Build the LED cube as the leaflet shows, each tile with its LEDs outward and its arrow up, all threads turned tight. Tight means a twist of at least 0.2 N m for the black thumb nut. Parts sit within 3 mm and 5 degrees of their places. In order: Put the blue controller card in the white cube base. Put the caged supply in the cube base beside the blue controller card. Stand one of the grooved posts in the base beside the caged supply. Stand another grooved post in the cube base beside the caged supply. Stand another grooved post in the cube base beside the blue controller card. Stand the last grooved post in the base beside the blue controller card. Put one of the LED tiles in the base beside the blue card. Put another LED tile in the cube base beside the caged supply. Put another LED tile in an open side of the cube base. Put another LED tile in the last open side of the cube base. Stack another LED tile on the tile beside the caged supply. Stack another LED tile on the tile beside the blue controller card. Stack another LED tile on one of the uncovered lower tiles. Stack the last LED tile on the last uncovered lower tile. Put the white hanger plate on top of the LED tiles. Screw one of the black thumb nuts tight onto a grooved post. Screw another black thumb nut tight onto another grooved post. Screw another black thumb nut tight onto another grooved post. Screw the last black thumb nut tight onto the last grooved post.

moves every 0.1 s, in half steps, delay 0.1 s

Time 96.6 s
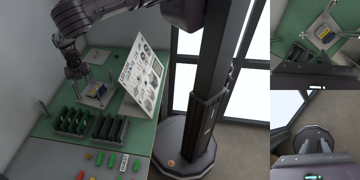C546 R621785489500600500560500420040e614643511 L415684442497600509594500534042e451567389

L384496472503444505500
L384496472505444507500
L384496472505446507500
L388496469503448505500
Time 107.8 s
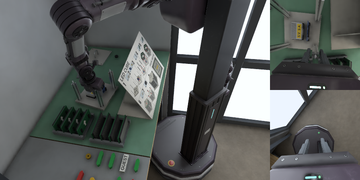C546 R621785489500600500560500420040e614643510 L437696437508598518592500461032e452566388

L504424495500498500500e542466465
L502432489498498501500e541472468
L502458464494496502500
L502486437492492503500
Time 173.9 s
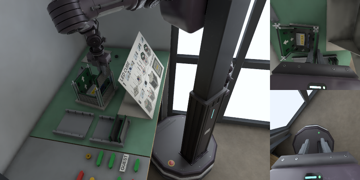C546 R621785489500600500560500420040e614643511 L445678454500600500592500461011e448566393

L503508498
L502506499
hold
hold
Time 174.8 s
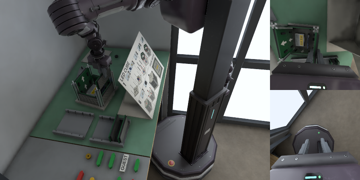C546 R621785489500600500560500420040e614643511 L445683454500600500592500461011e447568394

L502548499
L502534499
L504522499
L504514499
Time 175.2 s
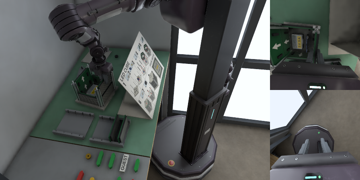C546 R621785489501600500560500420040e614643511 L445693454500600500592500461011e445574397

hold
hold
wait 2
L503500500500500500513
hold
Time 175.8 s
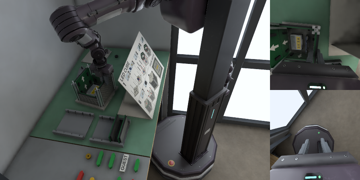C546 R621785489500600500560500420040e614643511 L445695454500600500592500461011e445575398

hold
hold
hold
hold
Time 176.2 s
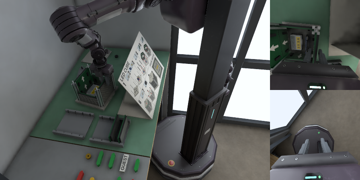C546 R621785489500600500560500420040e614643511 L445695454500600500592500461024e445576398

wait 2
L502484499500500500504
L503468498
L504450492
L508436480500498500500
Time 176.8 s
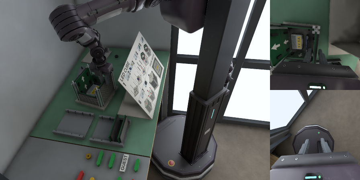C546 R621785489500600500560500420040e614643511 L445692454500600500592500461024e445574397

L516440450500494500500
L520450422500492500500e548418454
L525458404500492500500
L526464395500492500500
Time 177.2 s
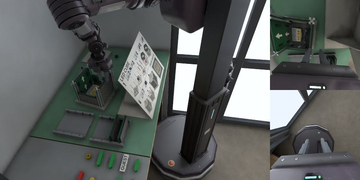C546 R621785489500600500560500420040e614643510 L448680443500600500593500464028e453559389

L529478389500492500500
L528494391500490500500
L526512398500490500500e536462492
L522528406500492500500e518488494
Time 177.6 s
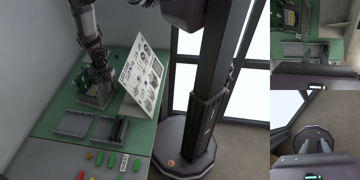C546 R621785489500600500560500420040e614643511 L454675419500600500596500471028e466540384

L519554420502494499500
L517576434500494500500
L512582445500494500500
L512576455
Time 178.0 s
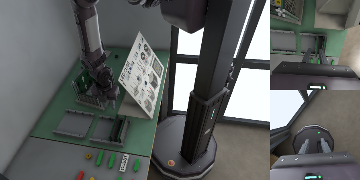C546 R621785489500600500560500420040e614643511 L458687401500600500597500476028e464544384

L509556474498498501500
L504534492
L503514500
hold
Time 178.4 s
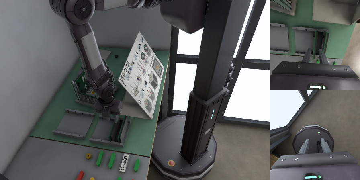C546 R621785489500600500560500420040e614643511 L459700394500600500598500478028e457555386

L503498500
hold
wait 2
L501500502
hold
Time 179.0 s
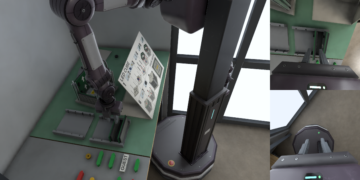C546 R621785489500600500560500420040e614643511 L459700394500600500598500478028e456555386

hold
hold
L500512500
L500528500
L501546502
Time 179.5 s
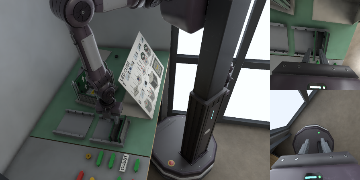C546 R621785489500600500560500420040e614643511 L459703394500600500598500478028e456557386

L501554502
L503544500
L503528500500500500500
L503512500
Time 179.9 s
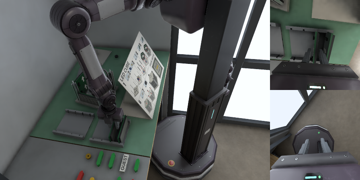C546 R621785489500600500560500420040e614643511 L459713394500600500598500478028e451567390

hold
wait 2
L501498502500500500472
hold
hold
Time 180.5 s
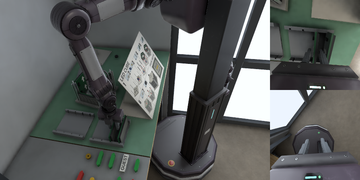C546 R621785489500600500560500420040e614643511 L459714394500600500598500478028e450569391

hold
hold
hold
hold
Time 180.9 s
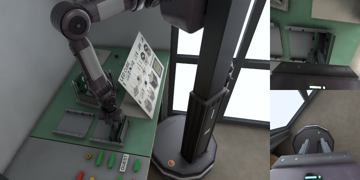C546 R621785489500600500560500420040e614643511 L459714394500600500598500478011e450569391

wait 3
L502488499
L502472499
L501450502
L499434506500504500500
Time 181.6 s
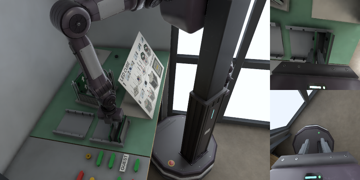C546 R621785489500600500560500420040e614643511 L459711394500600500598500478011e451566390

L488436518500518500500e536438475
L477446533500534500500e531452481
L463446551500550500500
L451442562500562500500
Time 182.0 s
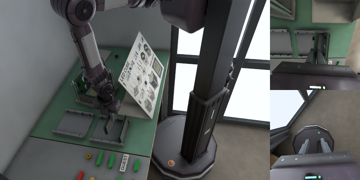C546 R622785489500600500560500420040e614643510 L456698398500600500594500465011e458554385

L445438568500570500500
L445434571500572500500
L446434573500572500500
L446434573500574500500
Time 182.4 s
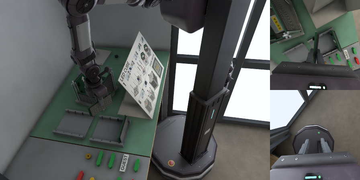C546 R621785489500600500560500420040e614643510 L444684413500600500564500423011e461547385

L444438574500576500500
L442446573500576500500
L443466572500574500500
L447484570500570500500
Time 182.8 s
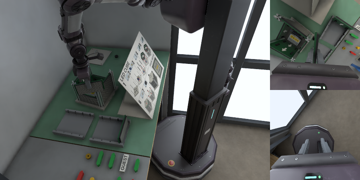C546 R621785489500600500560500420040e614643510 L431671429500600500510500401011e459547387

L456496558501558502500
L469504542501544502500
L483518524501526502500
L495532511501512502500
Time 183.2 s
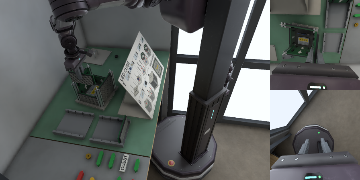C546 R621785489501600500560500420040e614643510 L421670442500600500466500406011e452556391

L501534502
L503526500
L503512500
hold
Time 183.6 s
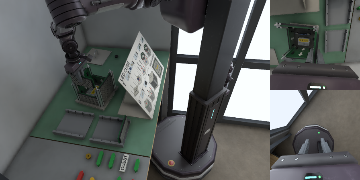C546 R621785489500600500560500420040e614643510 L420676443500600500461500408011e449561393

hold
hold
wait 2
L503500500
L503504500
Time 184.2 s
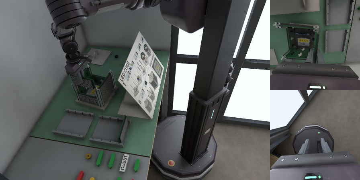C546 R621785489500600500560500420040e614643510 L420677443500600500461500408011e449561393

L504506499
L504506499
L502506499
L502506499
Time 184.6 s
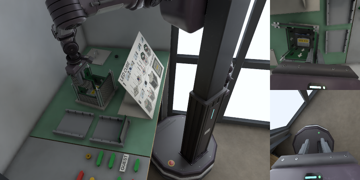C546 R621785489500600500560500420040e614643510 L420679443500600500461500408011e449562393

L504504499
hold
hold
hold
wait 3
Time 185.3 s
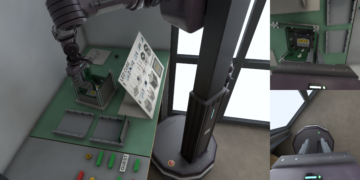C546 R621785489500600500560500420040e614643510 L420680443500600500461500408011e448563393

hold
L504508499
L504522499
L502540499
L502552499
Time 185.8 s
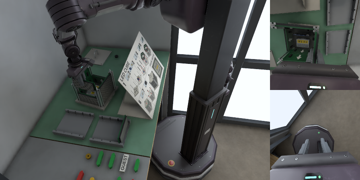C546 R621785489500600500560500420040e614643510 L420684443500600500461500408011e448564394

L503548500
L503536500
L504522499
L504512499
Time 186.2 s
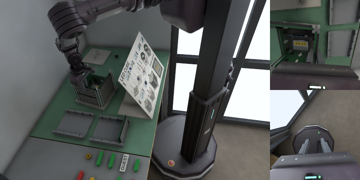C546 R621785489501600500560500420040e614643510 L420694443500600500461500408011e446571396

L503504500
hold
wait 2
L502500499500500500513
hold
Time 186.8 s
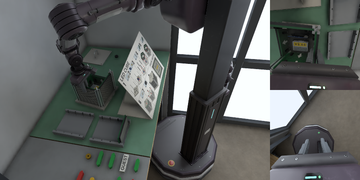C546 R621785489500600500560500420040e614643510 L420695443500600500461500408011e446573397

hold
hold
L503500500
hold
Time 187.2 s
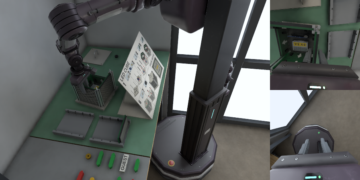C546 R621785489500600500560500420040e614643510 L420695443500600500461500408024e445573397

hold
hold
L502484499501500502504
L502470499
L505452497498498501500
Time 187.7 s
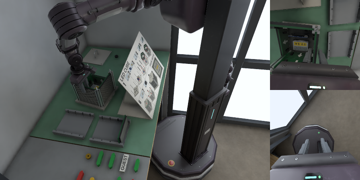C546 R621785489500600500560500420040e614643510 L420694443500600500461500408024e446572396

L513438491498492501500
L527444476500476500500
L543458457500458500500e529440475
L560468440500442500500e538436471
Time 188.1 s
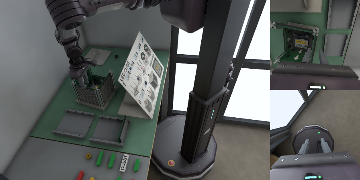C546 R621785489500600500560500420040e614643510 L424682439499600500474500404028e449562393

L572474429502432499500
L578496423502426499500
L578516423500424500500
L576530424500424500500
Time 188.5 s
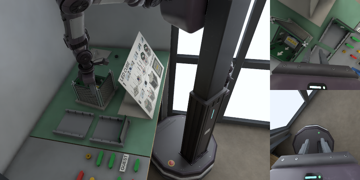C546 R621785489500600500560500420040e614643511 L439679423500600500526500404028e457547388

L576538424500424500500
L574540425500426500500
L574538425500428500500
L572536429500430500500
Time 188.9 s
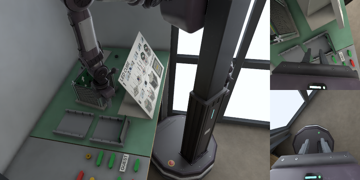C546 R621785489500600500560500420040e614643511 L455688407500600500575500434028e460545387

L565534436500436500500e495526493
L553532450500450500500
L536530465500464500500
L521528481499480498500
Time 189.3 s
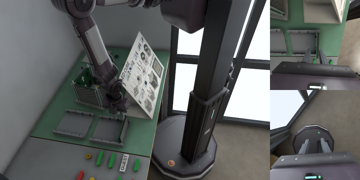C546 R621785489500600500560500420040e614643511 L468696394500600500596500472028e458550386

L508526494
L503516500500500500500
hold
hold
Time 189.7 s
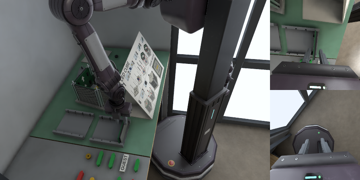C546 R621785489500600500560500420040e614643511 L470700392500600500598500478028e455556387

hold
L503512500
L501528502
L501546502
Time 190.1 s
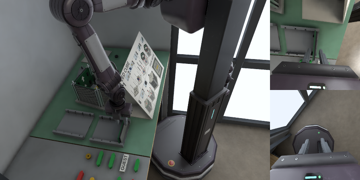C546 R621785489500600500560500420040e614643511 L470702392500600500598500478028e455558387

L500556500
L501546502
L503526500
L504510502
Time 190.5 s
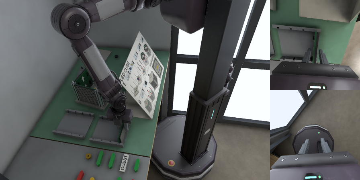C546 R621785489500600500560500420040e614643511 L470713392501600500598499478028e450569391

hold
hold
hold
L500500500
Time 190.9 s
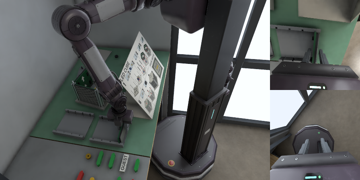C546 R621785489500600500560500420040e614643511 L470714392500600500598500478028e449571392

hold
L503498500500500500472
hold
hold
hold
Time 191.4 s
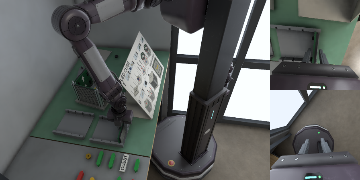C546 R621785489500600500560500420040e614643511 L470714392500600500598500478028e449571392

hold
hold
hold
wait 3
L501486502
